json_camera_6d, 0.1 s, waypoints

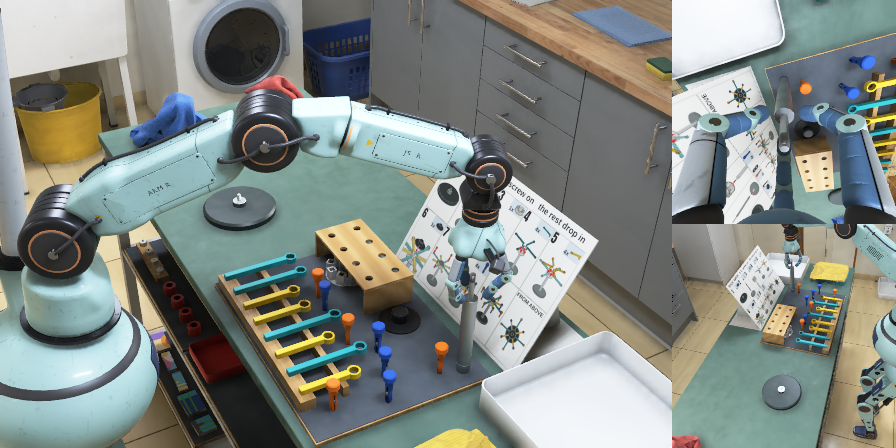R 234 112 1539, -1 82 57, -95 -18 24, 39, tips 0 -28 146, 24 14 146, -24 14 146. Base. Camera 1158, 0 -83 -56
{"arm": {"position": [0.234, 0.112, 1.539], "rotation": [-0.300, 0.544, -0.784, -0.954, -0.176, 0.243], "gripper": 0.039, "thumb": [0.000, -0.028, 0.146], "index": [0.024, 0.014, 0.146], "middle": [-0.024, 0.014, 0.146]}, "base": [0.000, 0.000, 0.000]}

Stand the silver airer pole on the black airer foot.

{"arm": {"position": [0.235, 0.137, 1.557], "rotation": [-0.305, 0.541, -0.784, -0.952, -0.176, 0.249], "gripper": 0.040, "thumb": [0.000, -0.028, 0.146], "index": [0.024, 0.015, 0.147], "middle": [-0.024, 0.014, 0.146]}, "base": [0.000, 0.000, 0.000]}
